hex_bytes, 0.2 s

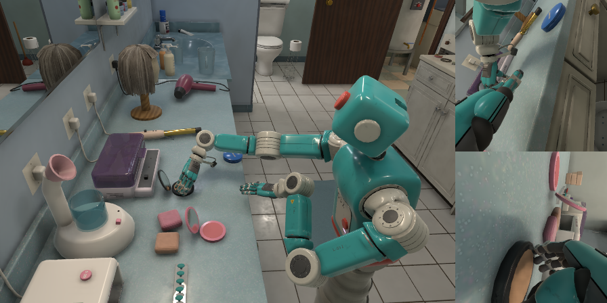R -123 652 759, -58 81 -9, 9 -5 -99, 62, tips 9 -7 81, 14 67 82, 2 64 82, -8 60 80, -18 61 71. L 120 646 695, -17 98 12, 80 21 -56, 19, tips 37 -69 49, 17 -95 64, 2 -101 68, -12 -95 64, -26 -82 55. Camera 1483, 2 56 83, 100 -3 0

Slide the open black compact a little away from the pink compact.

8007FF8008008008003BC7F67797EB8048757F77F6827803800800800800800800800800800800800800B2D800800800800800800800800800800800800800800800
